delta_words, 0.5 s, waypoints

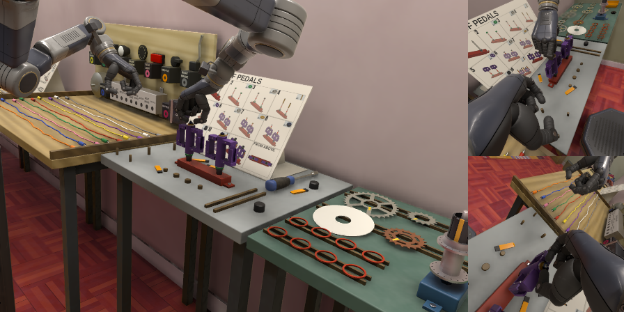R -98 259 1084, 1 100 -1, -88 1 48, 7, tips 18 31 106, 18 63 108, 6 44 74, -10 40 66, -22 39 60. L -317 211 1155, 2 88 -47, -100 0 -6, 14, tips 18 -27 106, 17 -67 108, 6 -44 74, -10 -40 66, -21 -39 60. Base. Camera 390, 3 30 95, 100 -9 0

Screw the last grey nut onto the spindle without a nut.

R left 3 away 1 ccw 40 close 7t499505500i501493500m500500500r500500499l500500500 L left 1 down 1 away 1 tipaway 0i501500500m500500500r500500500l500500500 B500500500
